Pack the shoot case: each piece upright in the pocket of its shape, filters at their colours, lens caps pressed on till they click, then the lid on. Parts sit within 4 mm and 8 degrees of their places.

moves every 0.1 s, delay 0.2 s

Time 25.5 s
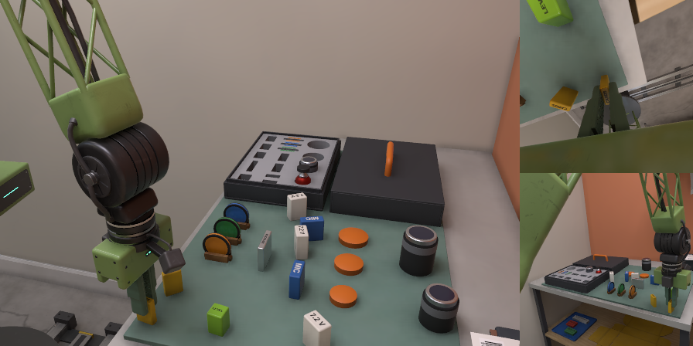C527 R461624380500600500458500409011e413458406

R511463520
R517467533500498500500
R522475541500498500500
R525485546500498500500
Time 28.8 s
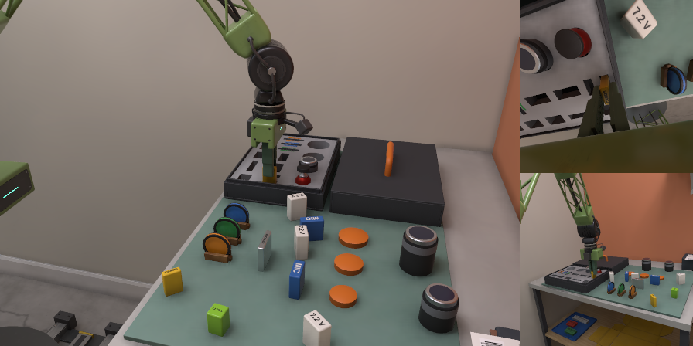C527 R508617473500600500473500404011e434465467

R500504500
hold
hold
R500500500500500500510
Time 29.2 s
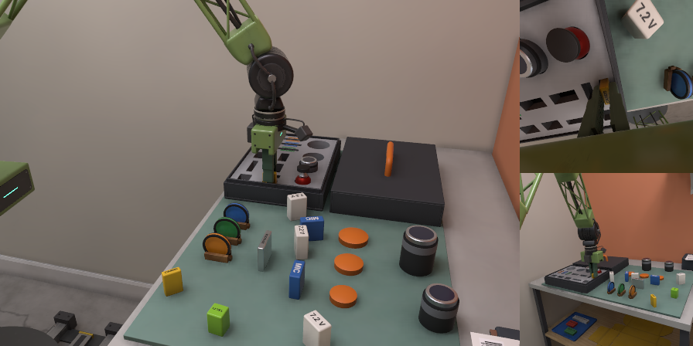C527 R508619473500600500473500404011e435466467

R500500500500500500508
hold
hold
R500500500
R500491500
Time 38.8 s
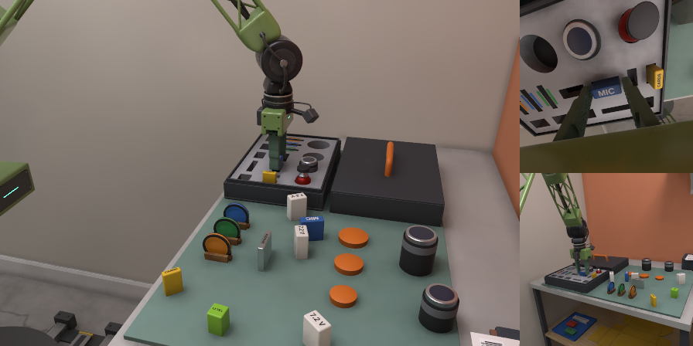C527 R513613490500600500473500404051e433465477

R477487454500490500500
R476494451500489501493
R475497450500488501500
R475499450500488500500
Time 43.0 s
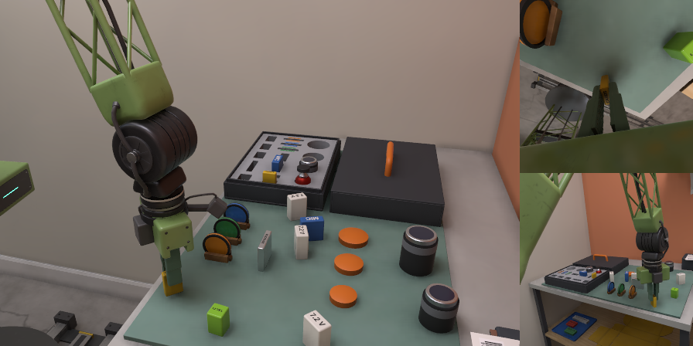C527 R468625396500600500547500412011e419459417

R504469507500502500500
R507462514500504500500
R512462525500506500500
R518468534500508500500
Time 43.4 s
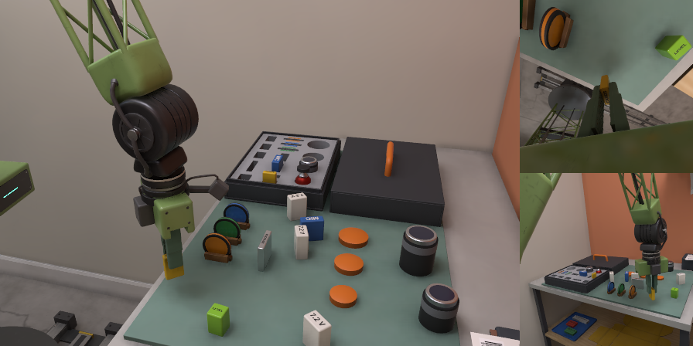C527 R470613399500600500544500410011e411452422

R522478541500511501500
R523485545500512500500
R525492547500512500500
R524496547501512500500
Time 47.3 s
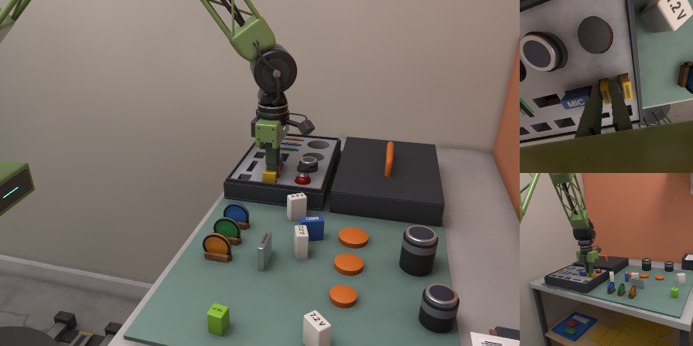C527 R510619480500600500473500404019e436467472

R500489500
R500479497500499500500
R497474484500494500500
R493476470500488501500
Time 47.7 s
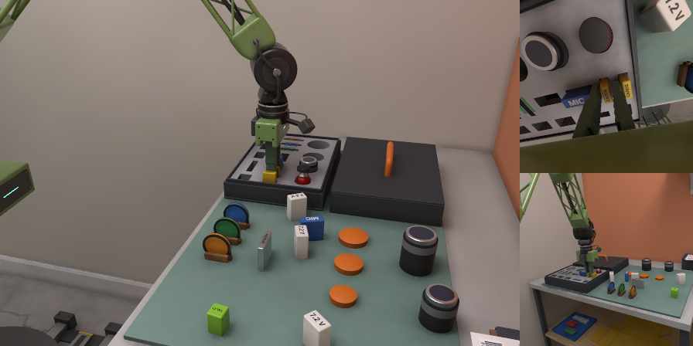C527 R510616480500600500473500404019e433465471

R491483460501484500500
R490491457500483500505
R490496455500482500500
R490497456500482501500
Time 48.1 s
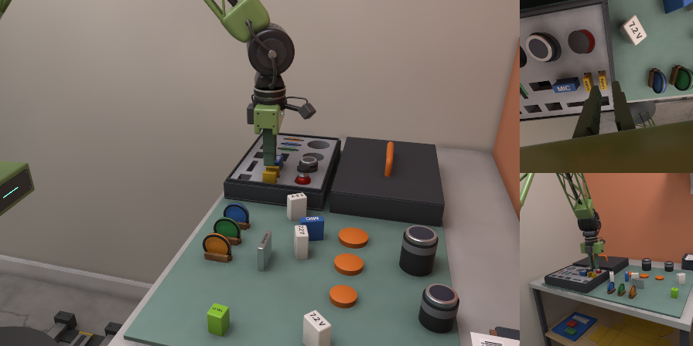C527 R508607466501600500491500400019e427459461

R490499455500483501500
R490500456499483500505
R490499456499482500500
R490499456500482500500
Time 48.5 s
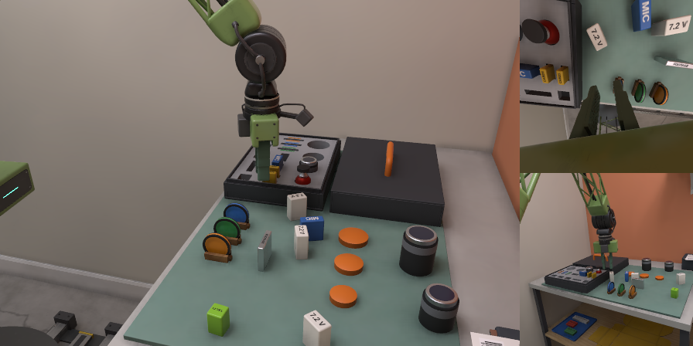C527 R503606447500600500518501402026e425457450

R491500455500482500500
R490500455500482500505
R490500456499483500500
R490500456499483500500
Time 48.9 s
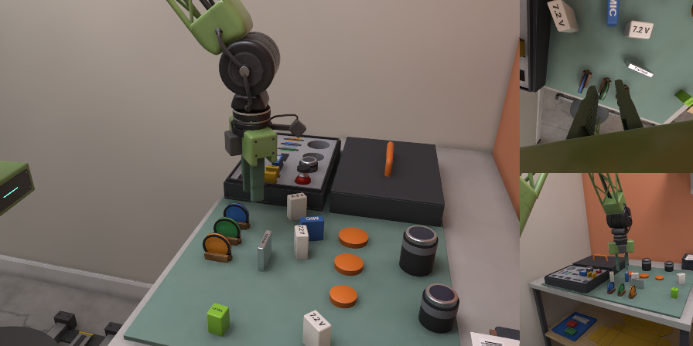C527 R499606427500600500544500410031e423457439

R490500456500482500500
R490501455500482500500
R490501455499482500500
R490502456499483500507
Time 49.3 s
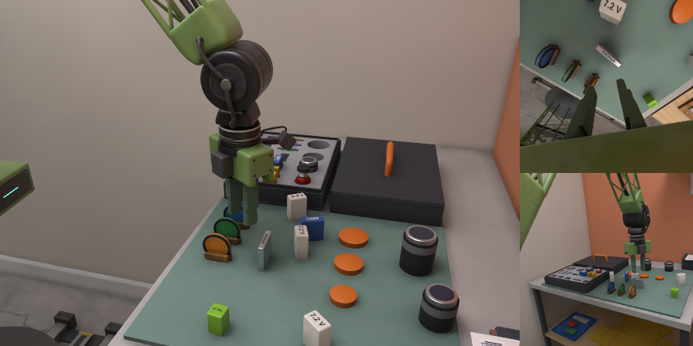C527 R495606408500600501566500425034e420457428

R491506456500483500500
R491509456500483500500
R491516459500484500500
R492520465499486500500
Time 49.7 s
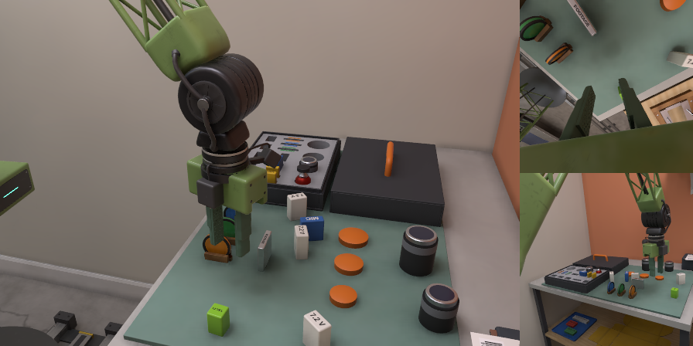C527 R491607389500600500584500445041e419459416

R495521477499491500500
R497519489500495500500
R499514496
R500508499
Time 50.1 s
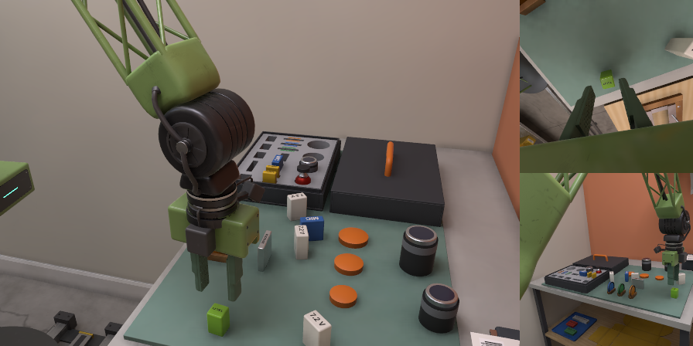C527 R488616376500600500592500461041e422464408

hold
hold
hold
R500504501500501500500
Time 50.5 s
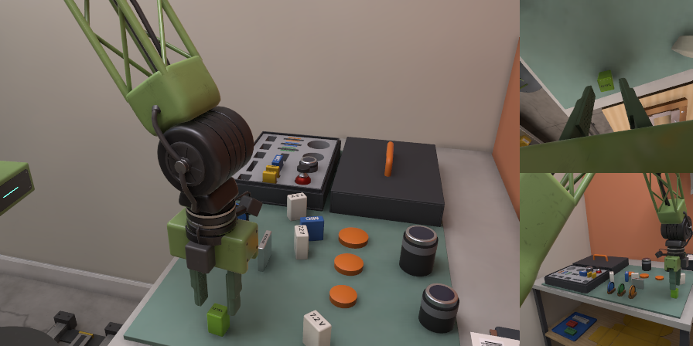C527 R488619375500600500592500462041e423465407

R500509501500502500500
R500512500
R500512500
R500511500
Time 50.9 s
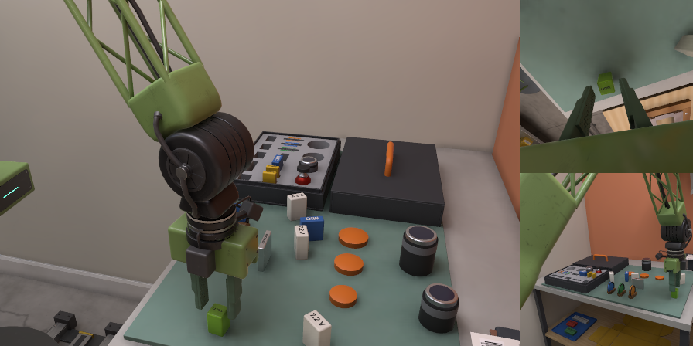C527 R488622375500600500592500460041e425467406

R500508500
R500504500
hold
hold
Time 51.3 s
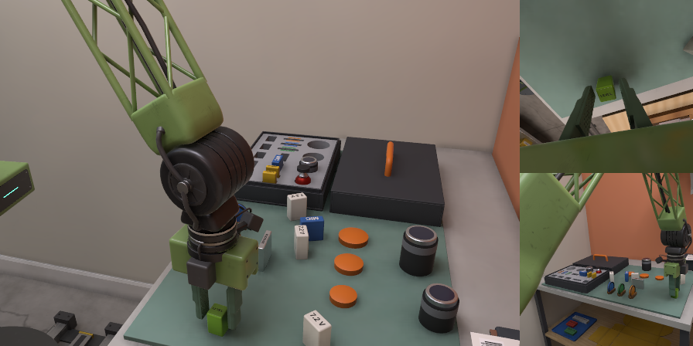C527 R488625375500600500592500460041e426469406

R500500500500500500460
hold
hold
hold
hold
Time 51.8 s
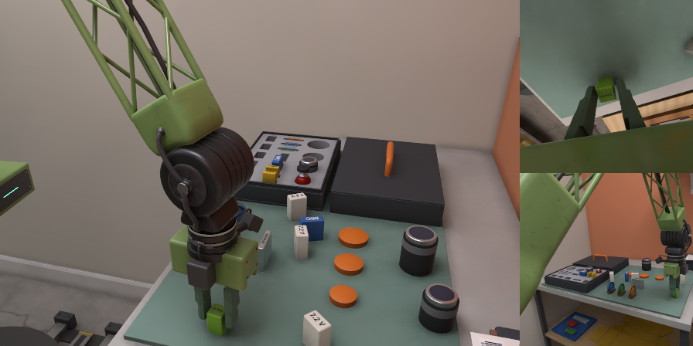C527 R488625376500600500592500460025e426469406

hold
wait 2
R500491501
R500481503
R501469512
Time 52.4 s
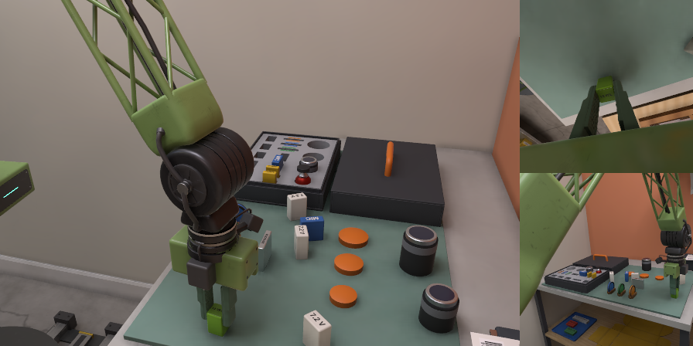C527 R488625376500600500592500460024e426468406

R502463523500499500500
R502466536
R503475546500498500500
R505485552500498500500
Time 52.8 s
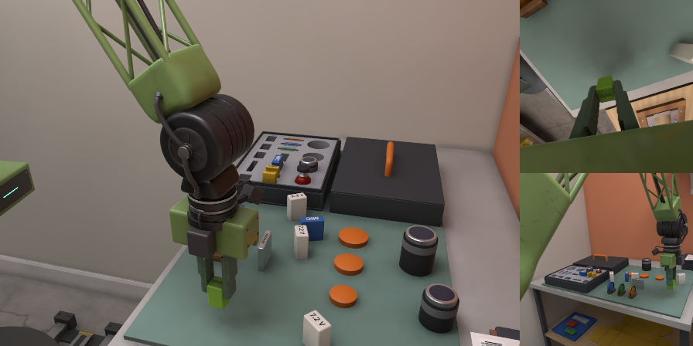C527 R489612383500600500592500461024e419459415

R504491555500498501500
R504496555500498501500
R504499555501498500500
R503500556501497500500
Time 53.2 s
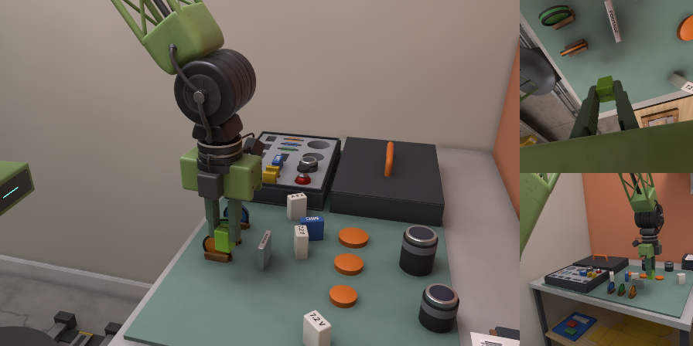C527 R490606405500600499593500463024e418455430

R504500556
R504500556500498500500
R504500555501498500500
R504500555501497500500
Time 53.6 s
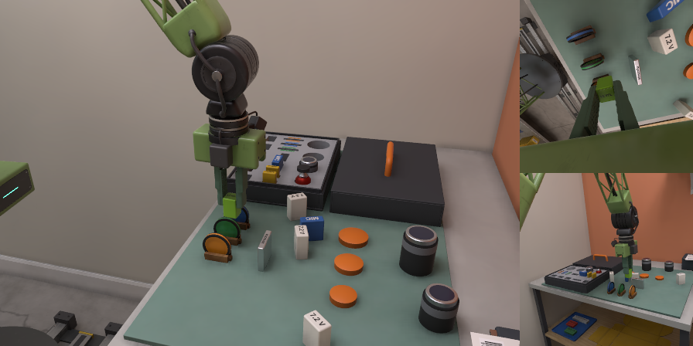C527 R492606430500600499594500466024e419453444

R504500555
R504501556500498500500
R504502555500498500500
R504505552501498500500
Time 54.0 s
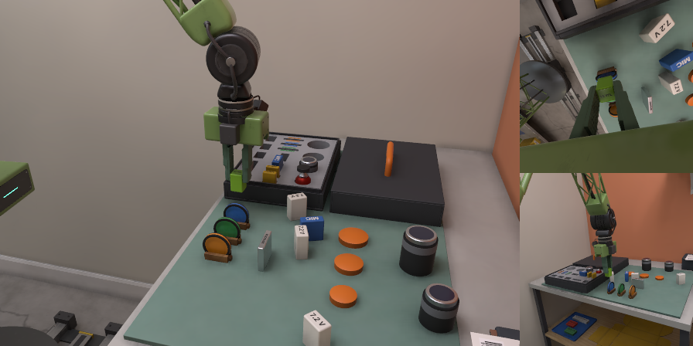C527 R493606454500600500595500469024e420453458

R503507546501498500500
R502510534
R502512522500499500500
R501510511
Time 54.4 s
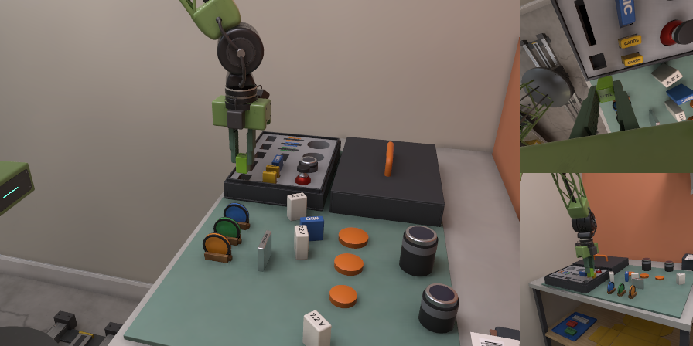C527 R494608475500600500596500472024e422455469

R500507504
R500503500
hold
hold
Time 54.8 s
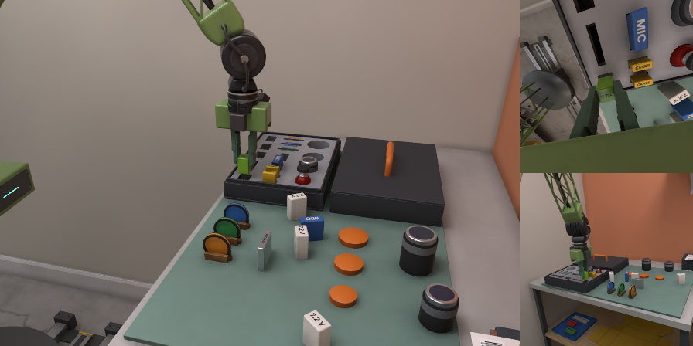C527 R495612479500600500596500473024e424457471

hold
hold
R500503499
R500506499
R500508500
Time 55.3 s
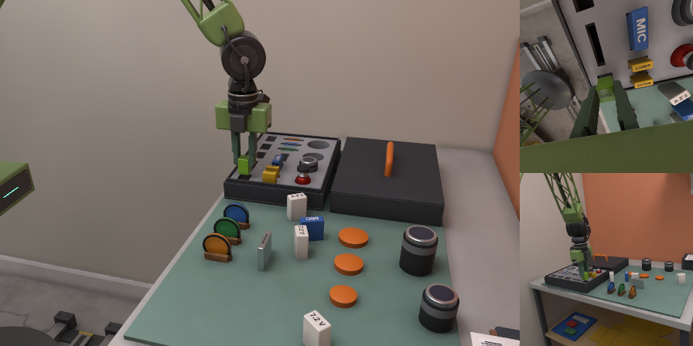C527 R495612479500600500596500473024e425457471

R499508500
R500508500
R500508500
R500508500
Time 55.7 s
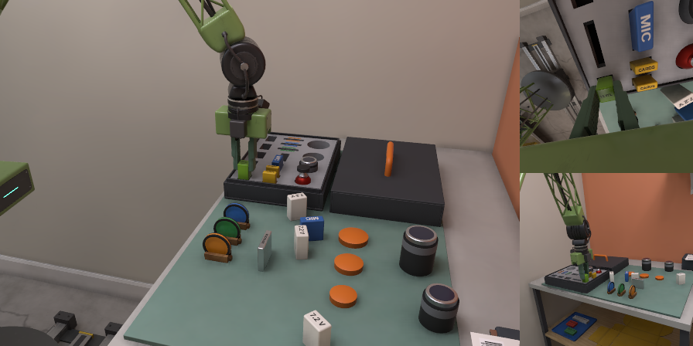C527 R495616479500600500596500473024e427459471

R500507500
hold
hold
hold
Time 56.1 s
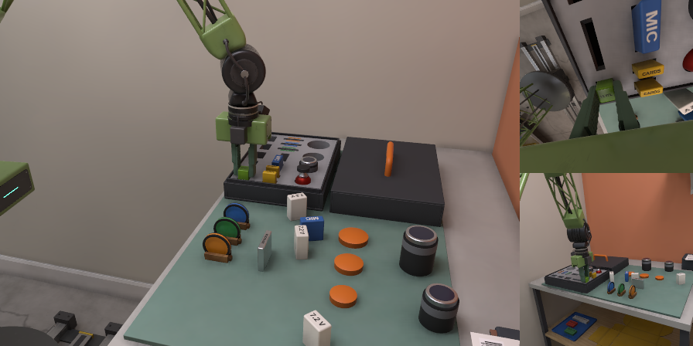C527 R495618479500600500596500473024e429461472

R500501500500500500510
R500501500500500500508
hold
hold
R501494500
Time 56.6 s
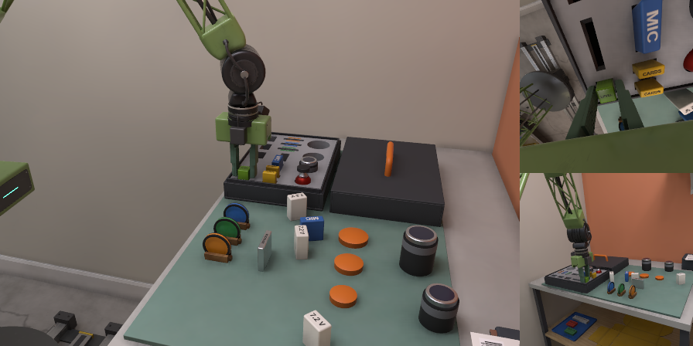C527 R495619479500600500596500473032e429461472

R501484500
R502475492500498500500
R505471477500495500500
R508475462500492500500
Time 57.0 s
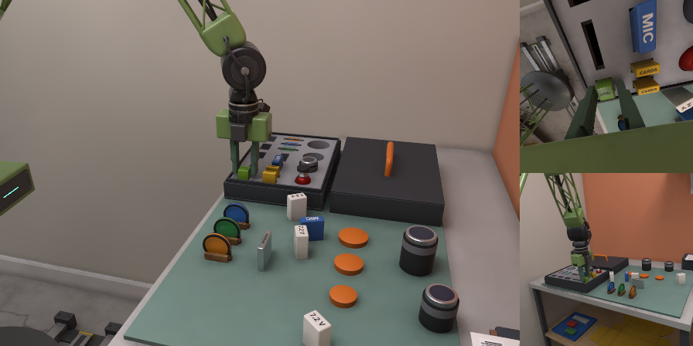C527 R495614479500600500596500473032e425458470

R511482453500490500500
R513491448500489500500
R513496446500489500500
R513498446500489500500
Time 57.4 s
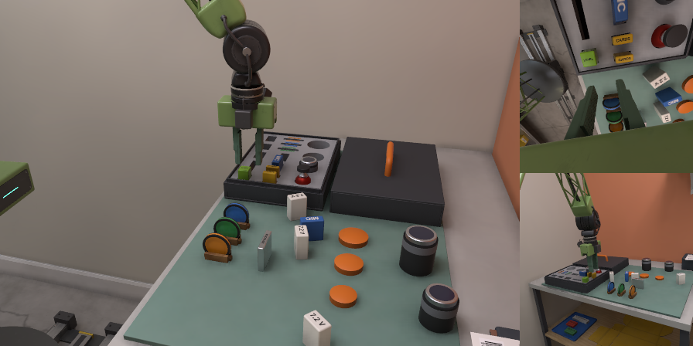C527 R499605462500600500599500486032e422455459

R513500446500489500500
R513500446500489500500
R513499446499489500500
R513500446499489500500
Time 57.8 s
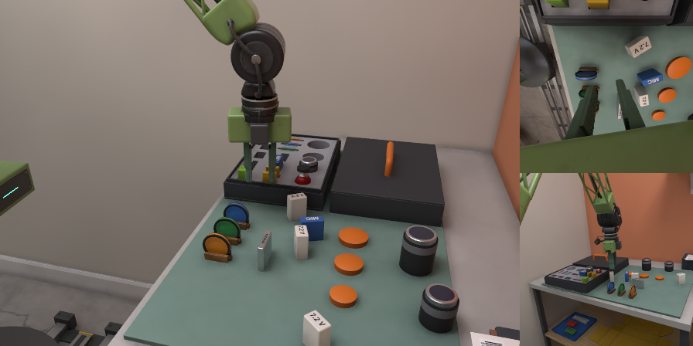C527 R505604438500600501600500503032e425458445

R513501447500489499500
R513500446500489499500
R513500446499489500500
R513501446499488500500
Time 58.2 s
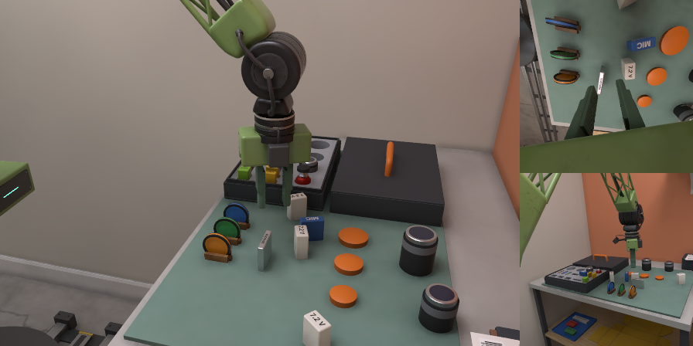C527 R511604415500600501598500519032e428462432

R512501446500489500500
R513502446500489500506
R514506447499489500500
R512509450499489499500
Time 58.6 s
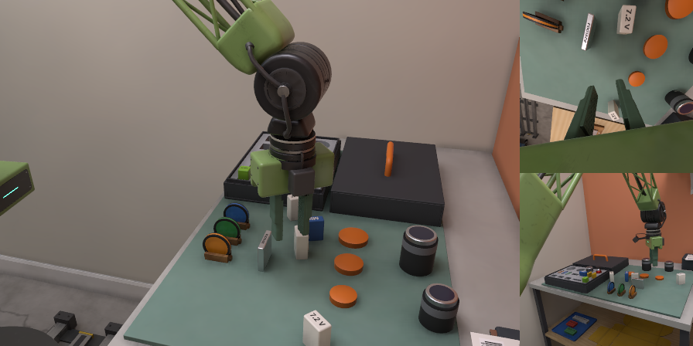C527 R516604391499600501593500536032e432469418

R511515454500490499500
R508519464500493500500
R505521478499496500500
R502516490
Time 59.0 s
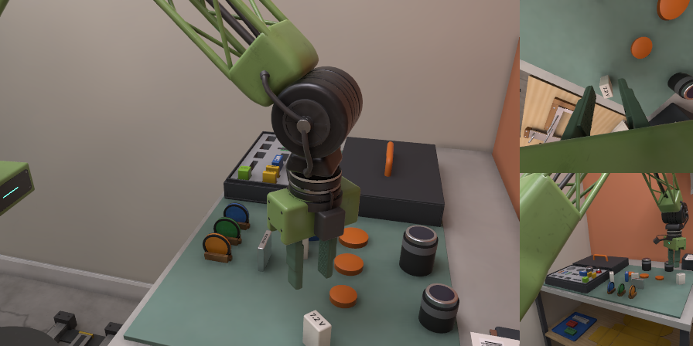C527 R522609370500600501587500550038e437479406

R501511497
R500506500
R500502501500499500500
R500500500
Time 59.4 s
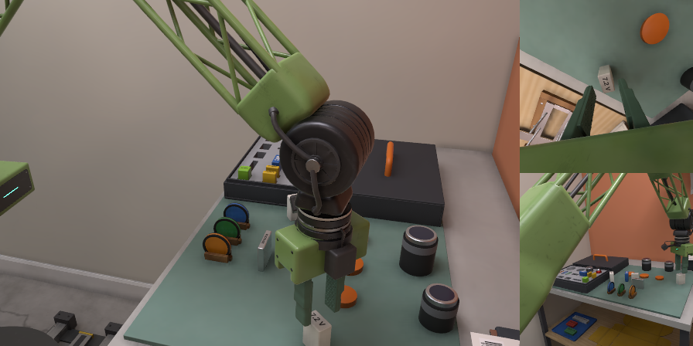C527 R523615366500600500585500552038e439482404

hold
hold
R500504501
R500509501
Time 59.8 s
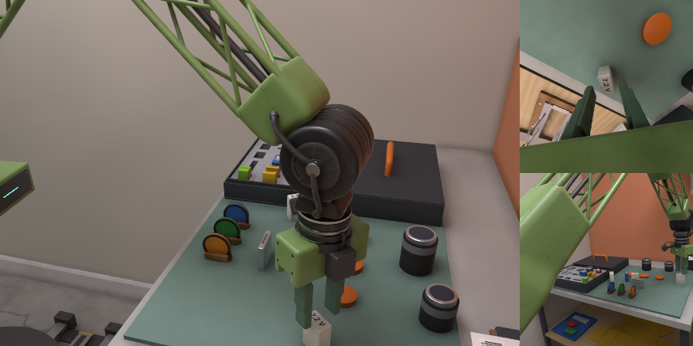C527 R523615366500600500585500553038e439482404

R500513501
R499514500
R500512500
R500509499
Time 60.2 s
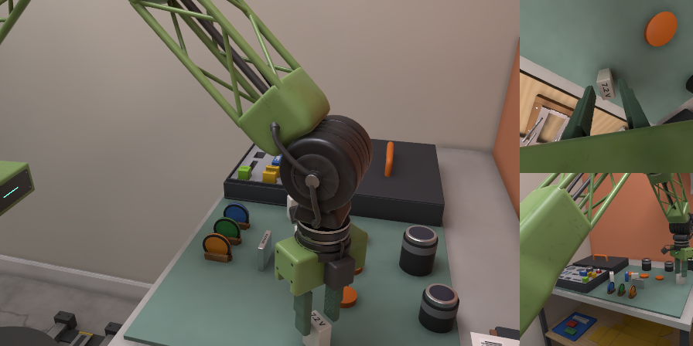C527 R522620367500600500585500553038e441484404

R500505500
hold
hold
R500500500500500500462
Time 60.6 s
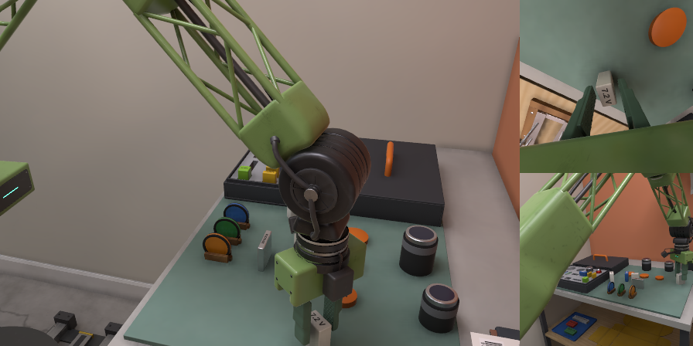C527 R523623367500600500585500553038e442486403

hold
hold
hold
hold
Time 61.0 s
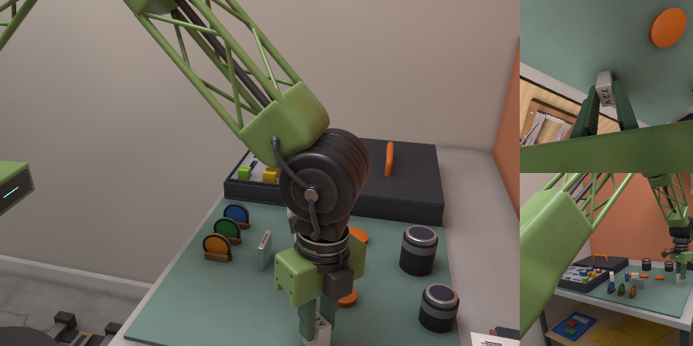C527 R523623367500600500585500553022e442486403

hold
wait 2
R500491500
R500480502
R498467506500501500500
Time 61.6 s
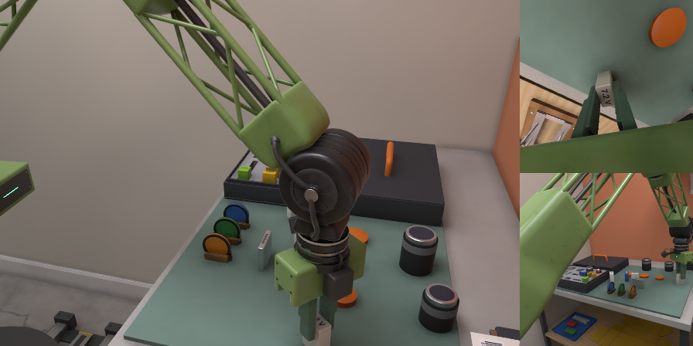C527 R523622366500600500585500553021e441485403

R497459512500503500500
R495457521500506500500
R493461530500509500500
R491470540500511500500
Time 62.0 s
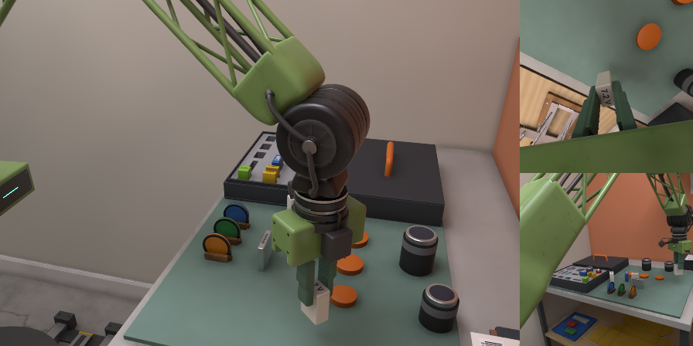C527 R521606372500600500587500549021e435475409

R489478546500512500500
R489487548501513500500
R489493549501514501500
R488497551501514501500
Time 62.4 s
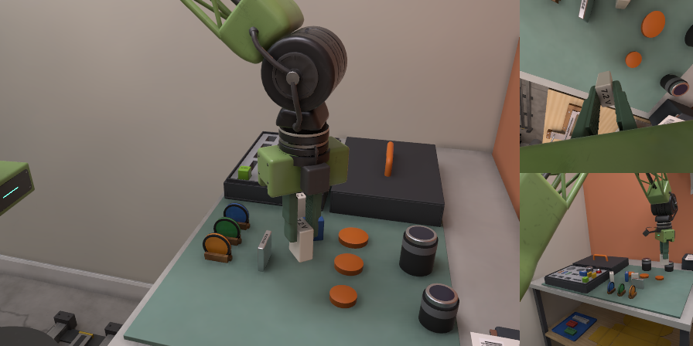C527 R517596391501600499595500532021e428465421

R488499552500514500500
R488500551500514500500
R489500551500514500500
R488499551501514500500
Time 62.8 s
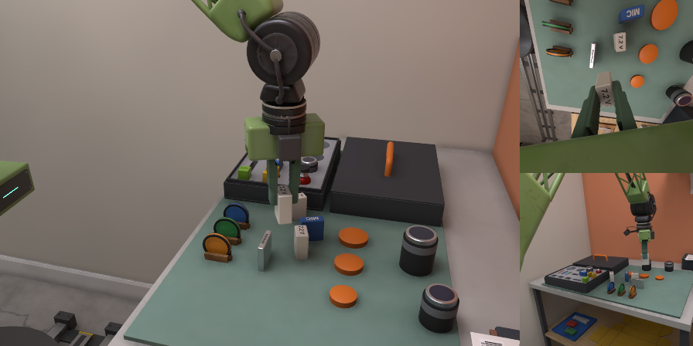C527 R511595413500600499599500511021e424459434

R488499551501513500500
R488499550500513501500
R488500551500514501500
R488500551501514500500
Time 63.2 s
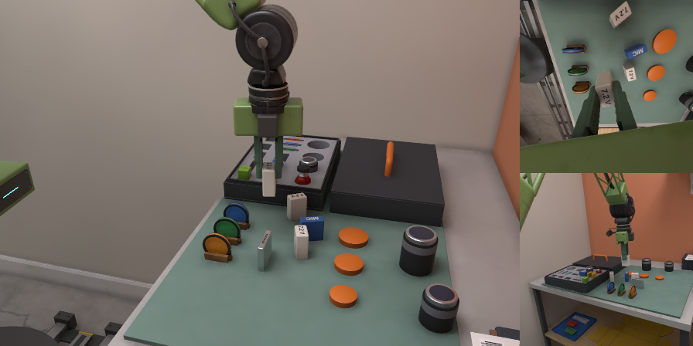C527 R506595435500600499600500491021e421454446

R489499549501514500500
R489500544500512500500
R491500538500510500500
R493500529501508500500
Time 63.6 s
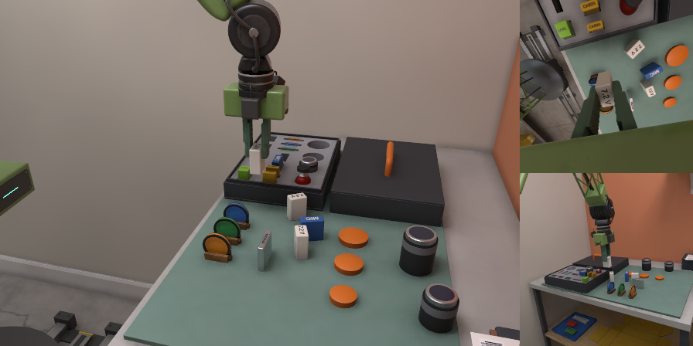C527 R501595456500600499596500470021e418452457

R496500520501506500500
R498500511
hold
hold
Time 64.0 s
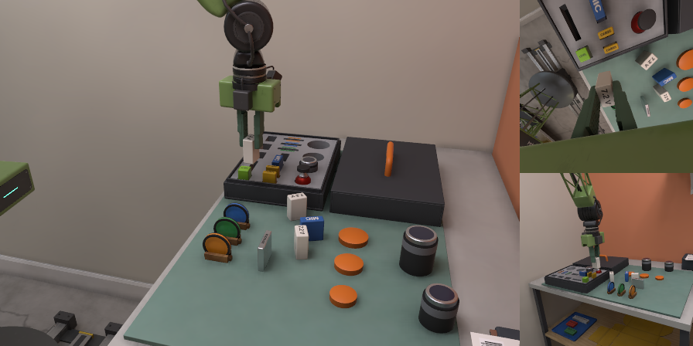C527 R499595465500600500593500462021e416451462

hold
B500501501
B501509507
B502523517
B504537528
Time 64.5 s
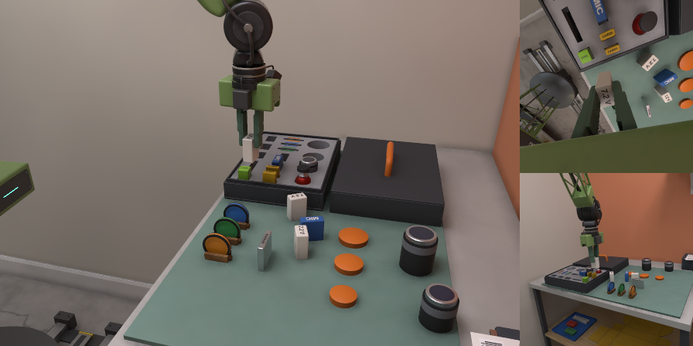C527 R499595466500600500593500462021e417451464

B506544533
B506542531
B505531523
B503515512
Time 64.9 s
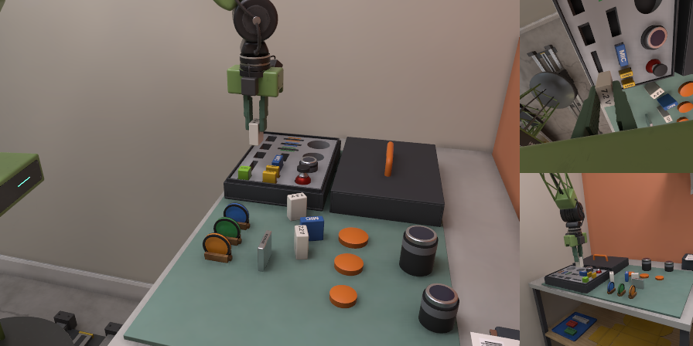C527 R502595498500600500595500470021e421451491

hold
hold
hold
hold
